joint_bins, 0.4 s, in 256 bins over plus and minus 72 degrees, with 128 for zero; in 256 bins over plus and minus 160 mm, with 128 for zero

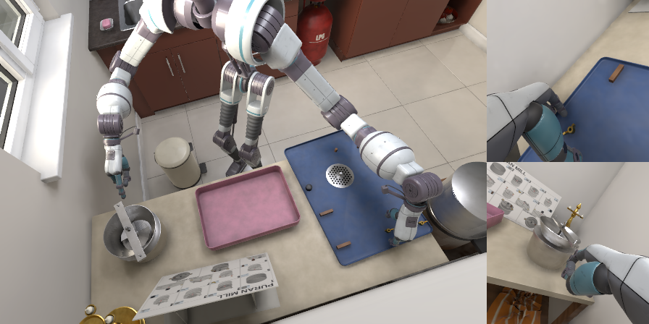R joints 40 44 -39 117 33 -52 20, 656 -118 102, 22 14 -97, 83 50 26, 0, tips 45 96 117, 40 136 150, 8 50 80. L joints -1 35 64 85 42 -85 -22, 238 889 39, -20 -12 -97, -83 -50 24, 49, tips 22 -10 153, 22 -105 155, 9 -54 93. Torso joints 514. Base. Camera 752 675 1113, -37 -35 -86, -56 83 -9

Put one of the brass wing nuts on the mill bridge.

128 128 128 128 128 128 128 0 128 128 128 128 128 128 128 128 128 131 130 125 123 127 130 128 104 128 128 128 128 128 128 128 128 128 128 128 128 128
